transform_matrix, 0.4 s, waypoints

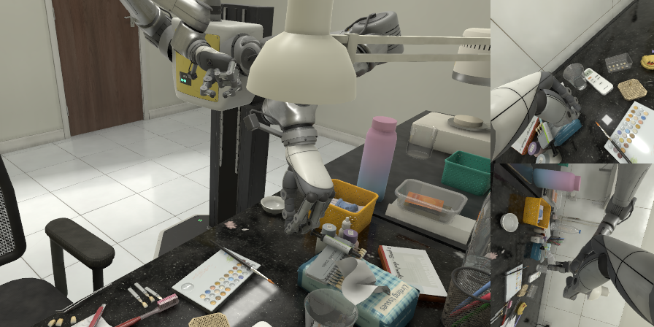R 367 354 301, 69 54 -47, -58 81 8, 6, tips 17 35 122, 18 67 124, 7 47 81, -11 43 72. L 502 682 147, 9 -15 -98, -29 -95 12, 0, tips 18 -46 133, 26 -57 135, 6 -53 134, -11 -45 65. Camera 1023 999 534, -70 -59 -41, -66 75 5
right matrix: -0.424 -0.581 0.695 0.367 -0.221 0.810 0.543 0.354 -0.878 0.077 -0.472 0.301; gripper: 0.006; thumb: 0.017 0.035 0.122; index: 0.018 0.067 0.124; middle: 0.007 0.047 0.081; ring: -0.011 0.043 0.072
left matrix: 0.953 -0.289 0.088 0.502 -0.274 -0.950 -0.149 0.682 0.126 0.118 -0.985 0.147; gripper: 0.000; thumb: 0.018 -0.046 0.133; index: 0.026 -0.057 0.135; middle: 0.006 -0.053 0.134; ring: -0.011 -0.045 0.065

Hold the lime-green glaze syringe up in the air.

right matrix: -0.424 -0.581 0.695 0.367 -0.221 0.810 0.543 0.354 -0.879 0.076 -0.472 0.301; index: 0.018 0.066 0.123; ring: -0.010 0.043 0.071
left matrix: 0.707 -0.690 0.152 0.516 -0.691 -0.721 -0.058 0.716 0.149 -0.064 -0.987 0.135; thumb: 0.018 -0.049 0.132; index: 0.025 -0.054 0.135; middle: 0.006 -0.055 0.134
